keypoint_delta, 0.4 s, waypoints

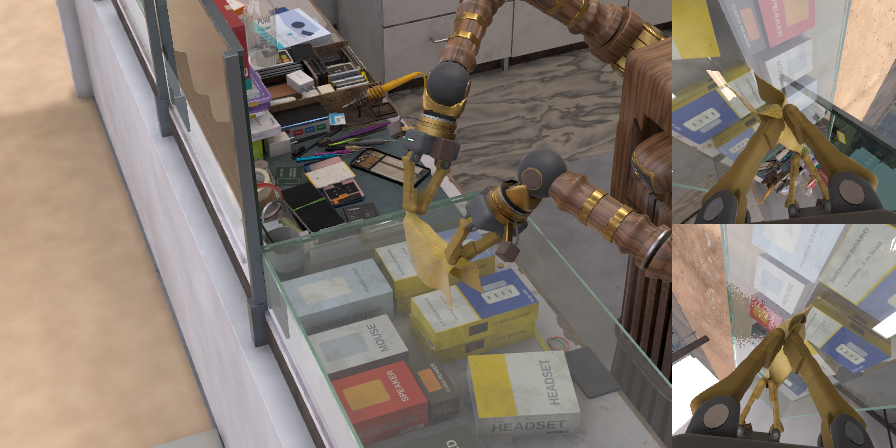R 79 1117 1506, -29 82 -50, 80 50 34, 2. L 137 1117 1371, -57 81 13, -79 -50 -34, 1. Camera 1365, -3 61 79, 100 5 0

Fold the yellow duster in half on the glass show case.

R519520509496495498488492494 L519523508496495498489492495
